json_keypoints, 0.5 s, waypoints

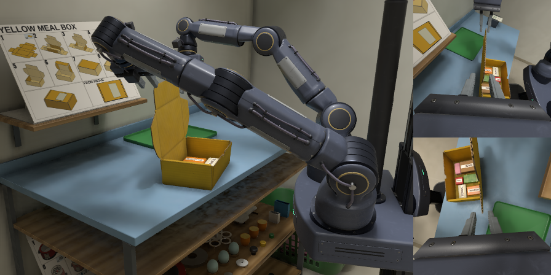R 573 -268 1054, -7 38 -92, 99 -8 -11, 26. L 609 32 1131, -13 -76 -64, -99 8 11, 30. Base. Camera 216 1127 1346, 19 -93 -31, -98 -20 1
{"right": {"points": [581.8, -313.5, 1164.9, 550.6, -266.0, 1056.7, 596.2, -269.8, 1051.6]}, "left": {"points": [624.8, 122.3, 1207.7, 584.0, 33.7, 1133.5, 633.4, 29.5, 1128.1]}, "base": [0.0, 0.0, 0.000]}

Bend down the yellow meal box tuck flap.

{"right": {"points": [581.6, -313.5, 1164.8, 550.6, -266.0, 1056.6, 596.2, -269.9, 1051.6]}, "left": {"points": [616.6, 97.5, 1187.2, 575.8, 8.9, 1112.9, 625.2, 4.7, 1107.5]}}
